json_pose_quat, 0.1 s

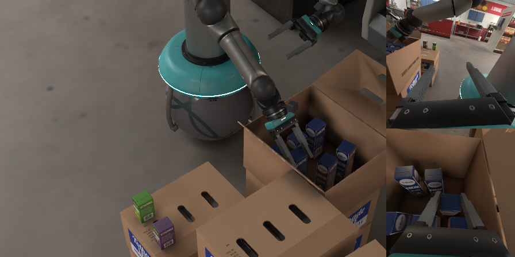R 635 -120 468, 73 5 -69, 7 -100 0, 50. L 274 92 541, 1 -99 -12, -96 -5 29, 80. Camera 1498 -984 1843, -60 36 -72, 55 83 -5
{"right": {"position": [0.635, -0.120, 0.468], "rotation": [0.015, -0.918, -0.032, -0.396], "gripper": 0.050}, "left": {"position": [0.274, 0.092, 0.541], "rotation": [0.530, 0.604, -0.442, 0.398], "gripper": 0.080}}

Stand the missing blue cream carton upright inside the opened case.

{"right": {"position": [0.635, -0.120, 0.467], "rotation": [0.015, -0.918, -0.032, -0.395], "gripper": 0.060}}
